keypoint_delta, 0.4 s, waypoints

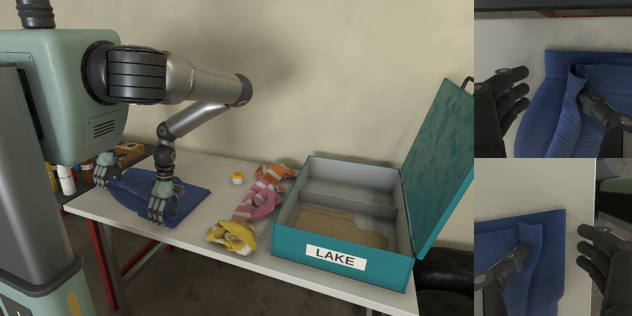R -265 617 875, -6 99 -12, -46 -13 -88, 61, tips 0 -40 145, 23 38 146, 0 38 147, -23 38 147. L -571 616 1135, -6 99 -12, 47 13 87, 60, tips 0 40 145, 23 -38 147, 0 -38 147, -23 -38 147. Base. Camera 648, 0 41 91, 100 1 0

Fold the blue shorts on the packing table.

R471500441t500501500i500500500m500500500r500500500 L472502443503500503499498495t500499500i500499500m500500500r500500500 B500500500
